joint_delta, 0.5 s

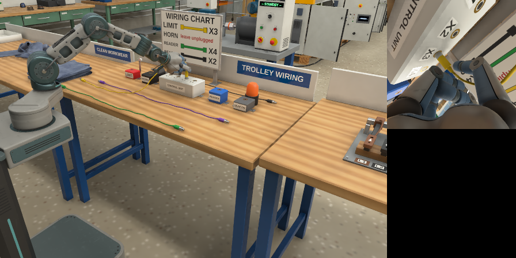R joints -34 63 50 77 -18 -4 -12, 846 -144 978, 86 -12 -50, 50 -7 87, 0, tips 0 21 129, 18 0 157, 0 -19 96, -18 0 158. Torso joints 594. Base. Camera -477 -1098 1468, 73 50 -46, 57 -82 0

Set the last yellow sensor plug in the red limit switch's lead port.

R439576436609480461485500t500507492i500500500m500495503r500500500
